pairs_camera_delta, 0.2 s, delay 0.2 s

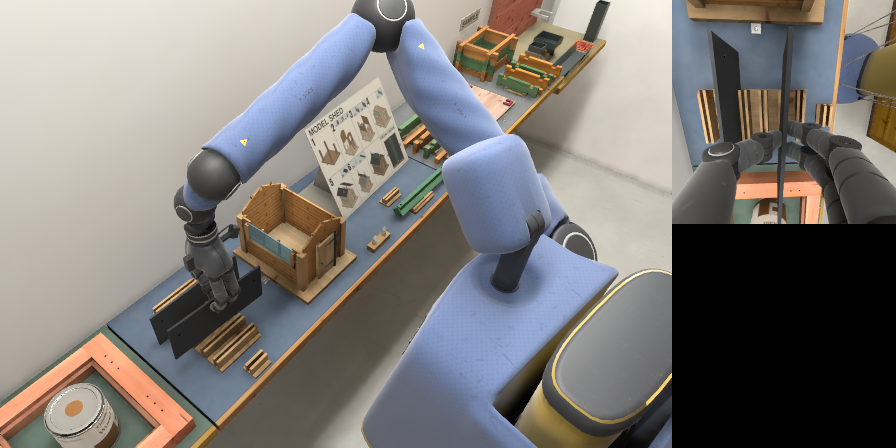R -258 159 1121, 0 75 66, 74 44 -50, 0, tips 0 -12 176, 15 10 178, -15 10 178. Base. Camera 1066, 2 -71 -70

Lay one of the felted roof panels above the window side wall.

position x=+15 y=-27 z=+10 rotation rx=-8.4 ry=+5.8 rz=+12.2 thumb thumb_x=+0 thumb_y=+25 thumb_z=-14 index index_x=+0 index_y=-21 index_z=-10 middle middle_x=+0 middle_y=-19 middle_z=-9 | base forward=+0 left=+0 turn_left=+0.0
